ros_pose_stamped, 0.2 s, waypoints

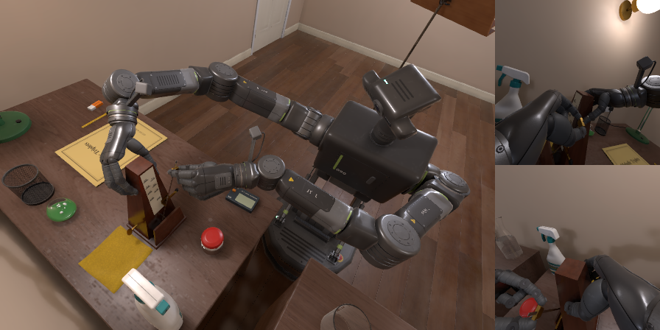R 632 -423 975, -2 64 -77, 99 12 7, 52, tips 15 13 124, 20 80 125, 4 80 125, -12 79 121, -27 83 110. L 565 -378 986, 19 -91 -36, -91 -3 -41, 7, tips 14 -32 125, 15 -62 126, 6 -45 63, -10 -43 56, -22 -42 51. Camera 798 -78 1451, -58 -29 -76, -57 82 12
right_pose: {position: {x: 0.6316, y: -0.4231, z: 0.9748}, orientation: {x: -0.616, y: -0.709, z: -0.250, w: 0.233}}
right_gripper: {position: 0.0520}
right_thumb: {thumb_x: 0.0152, thumb_y: 0.0128, thumb_z: 0.1245}
right_index: {index_x: 0.0205, index_y: 0.0796, index_z: 0.1253}
right_middle: {middle_x: 0.0042, middle_y: 0.0798, middle_z: 0.1254}
right_ring: {ring_x: -0.0123, ring_y: 0.0792, ring_z: 0.1215}
right_little: {little_x: -0.0274, little_y: 0.0831, little_z: 0.1095}
left_pose: {position: {x: 0.5646, y: -0.3776, z: 0.9858}, orientation: {x: 0.508, y: -0.651, z: 0.506, w: 0.249}}
left_gripper: {position: 0.0071}
left_thumb: {thumb_x: 0.0143, thumb_y: -0.0316, thumb_z: 0.1249}
left_index: {index_x: 0.0154, index_y: -0.0622, index_z: 0.1260}
left_middle: {middle_x: 0.0063, middle_y: -0.0453, middle_z: 0.0625}
left_ring: {ring_x: -0.0104, ring_y: -0.0425, ring_z: 0.0556}
left_little: {little_x: -0.0221, little_y: -0.0420, little_z: 0.0509}

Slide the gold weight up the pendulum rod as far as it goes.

right_pose: {position: {x: 0.6327, y: -0.4233, z: 0.9753}, orientation: {x: -0.615, y: -0.710, z: -0.251, w: 0.233}}
right_gripper: {position: 0.0370}
right_thumb: {thumb_x: 0.0147, thumb_y: 0.0518, thumb_z: 0.1135}
right_index: {index_x: 0.0201, index_y: 0.0571, index_z: 0.1207}
right_middle: {middle_x: 0.0041, middle_y: 0.0675, middle_z: 0.1223}
right_ring: {ring_x: -0.0118, ring_y: 0.0732, ring_z: 0.1206}
left_pose: {position: {x: 0.5616, y: -0.3581, z: 0.9924}, orientation: {x: 0.508, y: -0.651, z: 0.506, w: 0.249}}
left_gripper: {position: 0.0124}
left_thumb: {thumb_x: 0.0153, thumb_y: -0.0267, thumb_z: 0.1239}
left_index: {index_x: 0.0154, index_y: -0.0672, index_z: 0.1250}
left_middle: {middle_x: 0.0063, middle_y: -0.0453, middle_z: 0.0645}
left_ring: {ring_x: -0.0104, ring_y: -0.0415, ring_z: 0.0576}
left_little: {little_x: -0.0216, little_y: -0.0417, little_z: 0.0514}
